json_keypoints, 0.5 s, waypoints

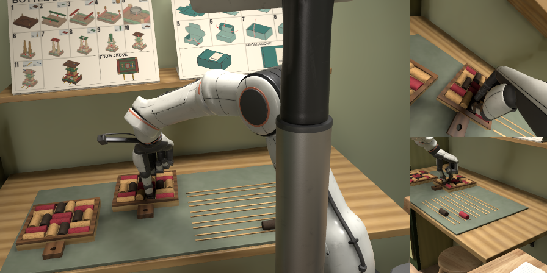R 697 238 59, 1 1 -100, 99 -17 1, 0, tips 21 51 177, 22 82 178, 9 62 106, -14 57 94, -30 55 85. Base. Camera -401 340 629, 90 -23 -36, -27 -96 -6
{"arm": {"points": [695.4, 237.6, 179.4, 686.7, 240.0, 59.3, 706.5, 236.6, 59.5], "thumb": [21.1, 51.5, 176.5], "index": [22.5, 82.2, 178.4], "middle": [8.8, 61.9, 105.6], "ring": [-14.2, 57.0, 93.7], "little": [-30.2, 55.3, 84.8]}, "base": [0.0, 0.0, 0.000]}

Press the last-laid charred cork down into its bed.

{"arm": {"points": [701.5, 255.5, 195.8, 692.1, 257.3, 75.8, 711.8, 253.9, 75.9], "thumb": [21.6, 50.6, 177.0], "index": [22.2, 82.3, 178.2], "middle": [8.7, 61.6, 106.2], "ring": [-13.9, 57.0, 94.4], "little": [-30.1, 54.7, 84.7]}, "base": [0.3, -0.2, -0.001]}
